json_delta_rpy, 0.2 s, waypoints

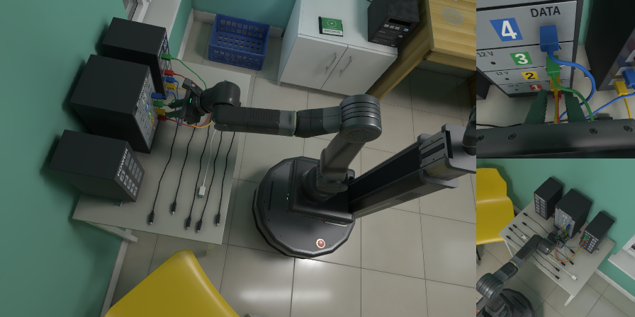R 694 -35 892, 79 2 -62, 2 -100 0, 26. Base. Camera 486 435 1754, -4 -37 -93, -98 -17 11

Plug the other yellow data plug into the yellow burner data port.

{"arm": {"position": {"x": -41.9, "y": -1.0, "z": 7.9}, "rotation": {"roll": 0.0, "pitch": 0.0, "yaw": -3.5}, "grip": 0.27}, "base": {"forward": -0.1, "left": 0.0, "turn_left": 0.0}}
